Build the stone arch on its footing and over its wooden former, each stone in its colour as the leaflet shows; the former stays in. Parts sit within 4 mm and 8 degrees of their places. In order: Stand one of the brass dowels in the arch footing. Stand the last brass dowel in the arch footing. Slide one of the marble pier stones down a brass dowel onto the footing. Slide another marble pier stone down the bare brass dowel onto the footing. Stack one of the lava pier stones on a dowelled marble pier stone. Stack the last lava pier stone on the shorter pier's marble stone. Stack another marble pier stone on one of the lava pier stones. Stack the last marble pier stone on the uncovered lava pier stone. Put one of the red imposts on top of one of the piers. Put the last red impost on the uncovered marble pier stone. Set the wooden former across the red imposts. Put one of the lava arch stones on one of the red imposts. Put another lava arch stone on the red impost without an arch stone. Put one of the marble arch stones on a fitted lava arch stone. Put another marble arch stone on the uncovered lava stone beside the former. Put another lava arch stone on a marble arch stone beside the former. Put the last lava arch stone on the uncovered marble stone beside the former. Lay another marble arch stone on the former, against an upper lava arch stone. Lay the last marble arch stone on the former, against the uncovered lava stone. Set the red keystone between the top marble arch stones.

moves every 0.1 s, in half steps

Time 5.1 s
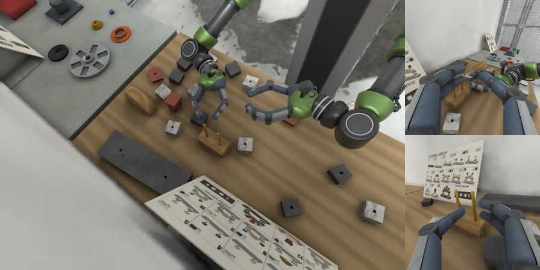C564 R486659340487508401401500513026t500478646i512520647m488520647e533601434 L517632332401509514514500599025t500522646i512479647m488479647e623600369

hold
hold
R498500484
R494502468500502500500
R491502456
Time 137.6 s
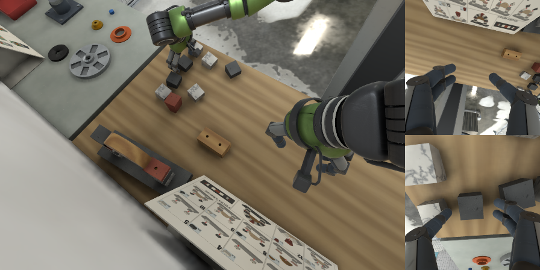C564 R462673407487599511439500421075t500453645i512546646m488545647e541595398 L534603287507599509413501550060t500539645i512462646m488462647e613588308

R504498502t500503500i500497500m500498500
Rt500510499i500492499m500492499
Rt500500501i500498500m500499500
Rt500499500
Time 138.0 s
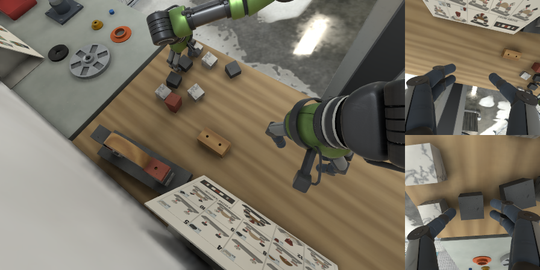C564 R462673407487599511439500421060t500462645i512539646m488539646e542595398 L534603287507599509413501550060t500539645i512462646m488462647e613588308

Rt500499500i500499500m500499500
R504498502i500498500
Rt500502500
Rt500510499i500493500m500493500
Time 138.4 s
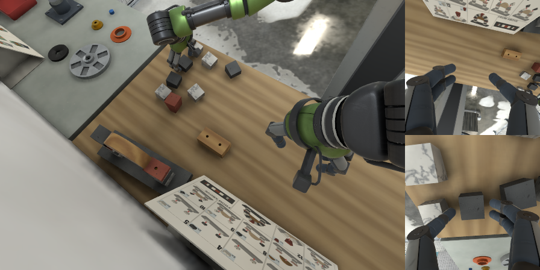C564 R462673408487599511439500421061t500460645i512538646m488538646e542595398 L534603287507599509413501550060t500539645i512462646m488462647e613588308

R504502502t500504500i500497500m500497500
R504510502t500511498i500491499m500491499
R504518500t500497500i500501500m500501500
R502522500t500496501
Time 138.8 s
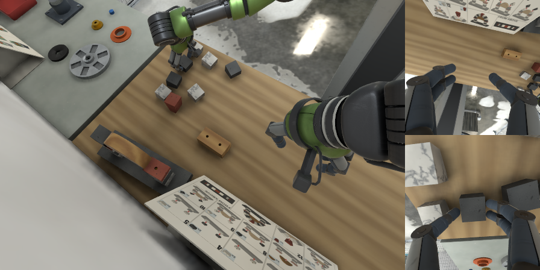C564 R462675408487599511439500421046t500469644i512532646m488532646e541595398 L534603287507599509413501550060t500539645i512462646m488462647e613588308

R502518500
R502510500
hold
hold
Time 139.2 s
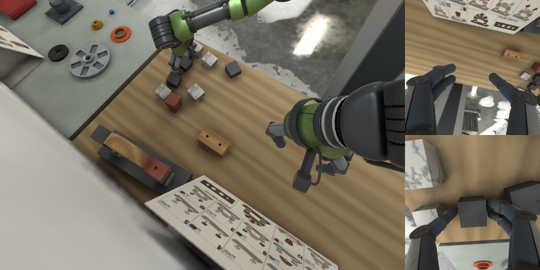C564 R462678408487599511439500421055t500463646i512535646m488535646e540595398 L533603287507599509413501550060t500539645i512462646m488462647e613588308

Rt500509500i500492500m500492500
Rt500503499i500499500m500498500
R502498500t500510498i500493499m500493499
Rt500505500i500495500m500495500
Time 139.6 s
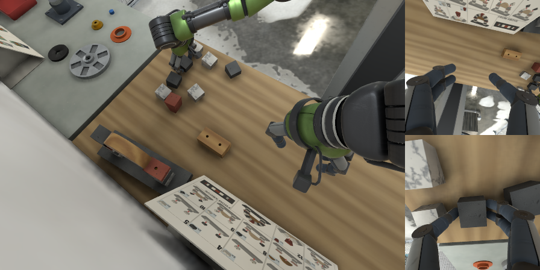C564 R462678408487599511439500421043t500470645i512531646m488530646e540595398 L534603287507599509413501550060t500539645i512462646m488462647e613588308

Ri500496500
Rt500500501i500500501m500499500
Rt500509498i500494499m500493499
Rt500518494i500487497m500487497
Rt500523491i500483495m500483495
Rt500521492
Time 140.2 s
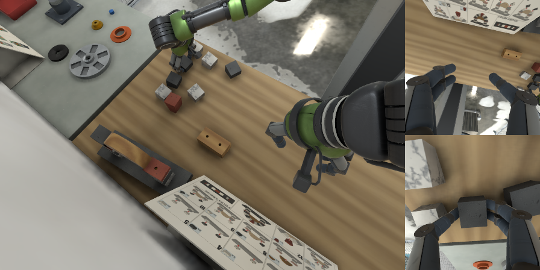C564 R462678408487599511439500421038t500473645i512529646m488528646e540595398 L534603287507599509413501550060t500539645i512462646m488462647e613588308

Rt500522492i500482495m500481495
Rt500521493
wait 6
R506474496498506504500
R510450490496512510500
R520434476490526520500
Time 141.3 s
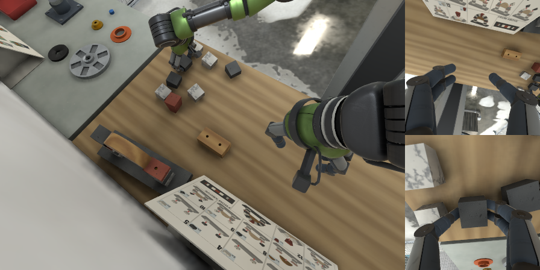C564 R462675407485598510437498423038t500473644i512529646m488529646e543596398 L533603287507599509413501550060t500539645i512462646m488462647e613588308

R532430462484540530500
R541436449480550536500
R543442443479554540500
R541448437477556540500
